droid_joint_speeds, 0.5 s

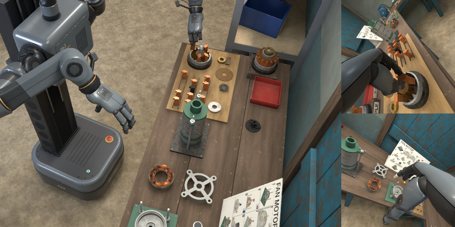R joints 39 101 0 128 96 -86 48, 478 -288 1184, 0 0 -100, 100 0 0, 96, tips 17 -13 122, 29 106 123, 6 107 125, -18 107 121. L joints 77 110 -91 103 148 -52 -90, 494 425 923, 23 -2 -97, -30 95 -9, 2, tips 17 -32 123, 24 -56 125, 6 -45 64, -14 -43 57. Torso joints 591. Base. Camera 879 -875 2143, -21 56 -80, 91 41 5

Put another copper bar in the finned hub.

[0.00, 0.00, 0.01, 0.00, 0.00, 0.00, 0.00, 0.00, 0.000, 0.000, 0.000, 0.000, 0.000, 0.000, 0.000, 0.000, 0.000, 0.000, 0.000, 0.000, -0.05, -0.09, -0.02, -0.07, 0.02, 0.05, -0.06, 1.00, 0.000, 0.000, 0.000, 0.000, 0.000, 0.000, 0.000, 0.000, 0.000, 0.000, 0.000, 0.000, 0.000, 0.000, 0.000, 0.000]
